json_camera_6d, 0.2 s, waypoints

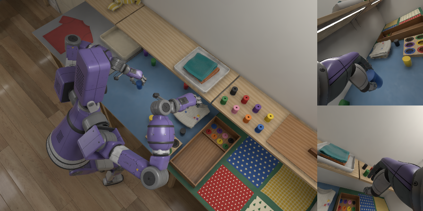R 158 -7 1241, 35 26 90, 82 -54 -17, 30, tips 15 24 125, 21 69 125, 4 69 125, -13 70 122. L -130 -148 1689, 13 47 87, -99 1 14, 34, tips 16 -22 124, 24 -70 125, 6 -71 125, -11 -43 56. Base. Camera 2353, 1 -47 -88
{"right": {"position": [0.158, -0.007, 1.241], "rotation": [-0.441, -0.799, 0.408, 0.825, -0.540, -0.167], "gripper": 0.030, "thumb": [0.015, 0.024, 0.125], "index": [0.021, 0.069, 0.125], "middle": [0.004, 0.069, 0.125], "ring": [-0.013, 0.070, 0.122]}, "left": {"position": [-0.130, -0.148, 1.689], "rotation": [-0.052, 0.882, -0.469, -0.990, 0.015, 0.137], "gripper": 0.034, "thumb": [0.016, -0.022, 0.124], "index": [0.024, -0.070, 0.125], "middle": [0.006, -0.071, 0.125], "ring": [-0.011, -0.043, 0.056]}, "base": [0.000, 0.000, 0.000]}

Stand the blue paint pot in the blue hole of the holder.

{"right": {"position": [0.157, -0.007, 1.241], "rotation": [-0.441, -0.799, 0.409, 0.825, -0.540, -0.167], "gripper": 0.030, "thumb": [0.015, 0.024, 0.125], "index": [0.021, 0.069, 0.125], "middle": [0.004, 0.070, 0.126], "ring": [-0.013, 0.070, 0.122]}, "left": {"position": [-0.131, -0.148, 1.689], "rotation": [-0.052, 0.882, -0.468, -0.990, 0.016, 0.139], "gripper": 0.019, "thumb": [0.016, -0.034, 0.122], "index": [0.023, -0.065, 0.124], "middle": [0.006, -0.065, 0.124], "ring": [-0.011, -0.043, 0.056]}, "base": [-0.003, 0.014, -0.099]}
